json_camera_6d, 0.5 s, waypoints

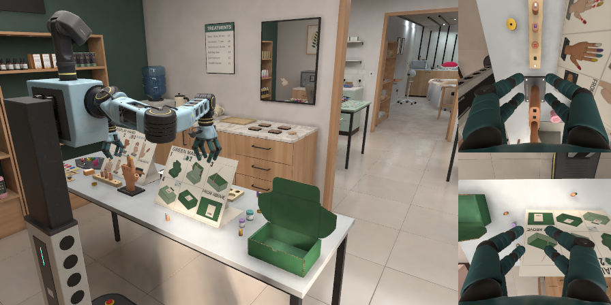R -89 19 1267, 1 95 30, -80 -17 57, 31, tips 19 -24 131, 19 24 131, -19 24 131, -19 -24 131. L -636 14 1738, 1 96 29, 60 -24 76, 32, tips 19 24 131, 19 -24 131, -19 -25 131, -19 25 131. Base. Camera 1515, -1 -95 -30
{"right": {"position": [-0.089, 0.019, 1.267], "rotation": [-0.594, 0.251, -0.764, -0.804, -0.169, 0.569], "gripper": 0.031, "thumb": [0.019, -0.024, 0.131], "index": [0.019, 0.024, 0.131], "middle": [-0.019, 0.024, 0.131], "ring": [-0.019, -0.024, 0.131]}, "left": {"position": [-0.636, 0.014, 1.738], "rotation": [-0.800, -0.163, 0.578, 0.600, -0.239, 0.763], "gripper": 0.032, "thumb": [0.019, 0.024, 0.131], "index": [0.019, -0.024, 0.131], "middle": [-0.019, -0.025, 0.131], "ring": [-0.019, 0.025, 0.131]}, "base": [0.000, 0.000, 0.000]}

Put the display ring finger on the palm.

{"right": {"position": [-0.088, 0.019, 1.267], "rotation": [-0.594, 0.251, -0.764, -0.804, -0.169, 0.570], "gripper": 0.032, "thumb": [0.019, -0.024, 0.131], "index": [0.019, 0.024, 0.131], "middle": [-0.019, 0.024, 0.131], "ring": [-0.019, -0.024, 0.131]}, "left": {"position": [-0.726, 0.075, 1.828], "rotation": [-0.805, -0.170, 0.568, 0.593, -0.247, 0.766], "gripper": 0.032, "thumb": [0.019, 0.024, 0.131], "index": [0.019, -0.024, 0.131], "middle": [-0.019, -0.024, 0.131], "ring": [-0.019, 0.024, 0.131]}, "base": [0.000, 0.000, 0.000]}
